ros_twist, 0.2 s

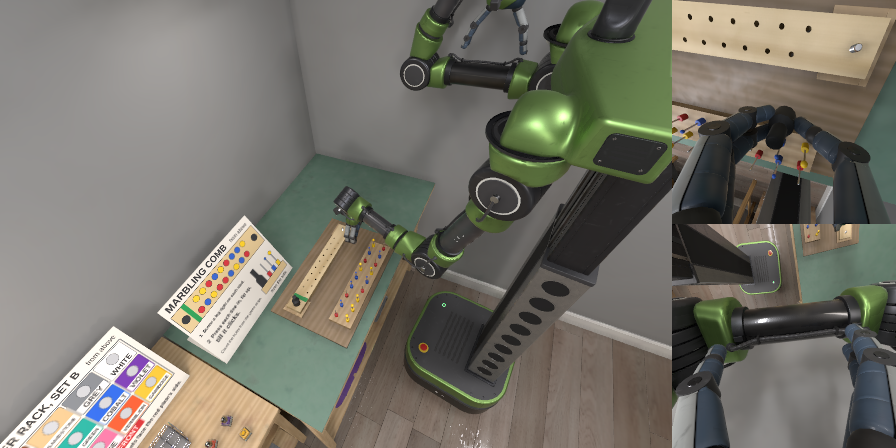R 260 -220 1525, 0 0 -100, 100 0 0, 126, tips 0 -75 146, 12 74 147, -12 74 147. L 534 114 889, -3 21 -98, 14 -97 -21, 19, tips 0 18 145, 12 -18 146, -12 -18 146. Base. Camera 77 759 1898, 42 -50 -76, -83 -55 -9

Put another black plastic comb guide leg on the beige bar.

right_twist: {linear: {x: 0.000, y: 0.000, z: 0.000}, angular: {x: 0.00, y: 0.00, z: 0.00}}
right_gripper: {position: 0.126}
right_thumb: {thumb_x: 0.000, thumb_y: 0.000, thumb_z: 0.000}
right_index: {index_x: 0.000, index_y: 0.000, index_z: 0.000}
right_middle: {middle_x: 0.000, middle_y: 0.000, middle_z: 0.000}
left_twist: {linear: {x: 0.109, y: -0.062, z: 0.001}, angular: {x: 0.00, y: 0.02, z: 0.67}}
left_gripper: {position: 0.005}
left_thumb: {thumb_x: 0.000, thumb_y: 0.000, thumb_z: 0.000}
left_index: {index_x: 0.000, index_y: 0.000, index_z: 0.000}
left_middle: {middle_x: 0.000, middle_y: 0.000, middle_z: 0.000}
cmd_vel: {linear: {x: 0.000, y: 0.000}, angular: {z: 0.00}}
